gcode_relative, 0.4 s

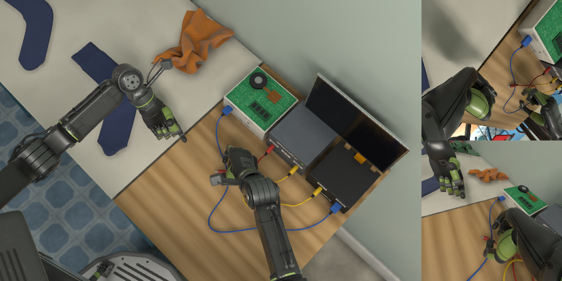R 505 -117 59, -15 35 -92, 92 39 0, 14, tips 17 26 107, 17 67 108, 6 44 75, -10 40 66, -21 39 59. L 519 16 90, -37 -89 -25, -29 -15 95, 0, tips 21 -44 80, 17 -48 125, 6 -44 74, -10 -40 66, -22 -39 59. Base. Camera 144 -269 1294, 32 17 -93, 48 -88 0

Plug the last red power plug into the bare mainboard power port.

T1 G91 G1 X-0.5 Y0.6 Z-28.4 A-0.2 B-0.5 C1.3 S13.9
